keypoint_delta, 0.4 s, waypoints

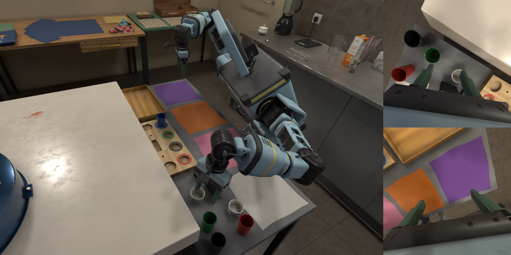R -20 597 1227, 0 100 0, -27 0 96, 110. L 96 660 436, -13 98 -15, -72 1 70, 64. Base. Camera 1604, 5 65 76, 100 -7 0

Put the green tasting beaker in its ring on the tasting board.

R500500500500500500500500500 L521516458497500494502500500 B500500500
